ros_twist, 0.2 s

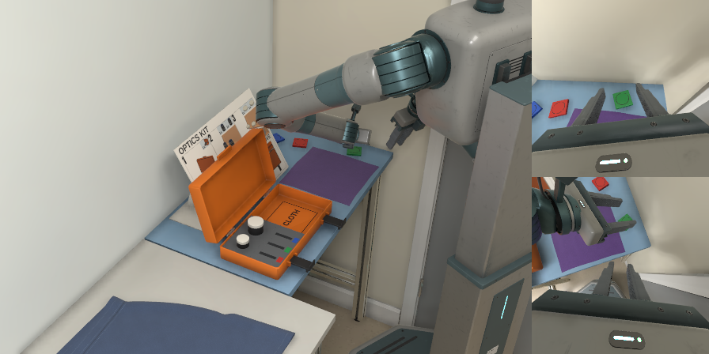R 401 -116 143, 42 0 -91, 0 -100 0, 30. L 583 -109 69, 53 -63 -57, -77 -64 0, 72. Base. Camera -927 1266 1337, 68 -45 -58, -56 -83 0

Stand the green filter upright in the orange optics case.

right_twist: {linear: {x: 0.000, y: 0.000, z: 0.000}, angular: {x: 0.00, y: 0.00, z: 0.00}}
right_gripper: {position: 0.030}
left_twist: {linear: {x: -0.009, y: 0.015, z: -0.164}, angular: {x: 0.03, y: -0.02, z: -0.09}}
left_gripper: {position: 0.072}
cmd_vel: {linear: {x: 0.000, y: 0.000}, angular: {z: 0.00}}
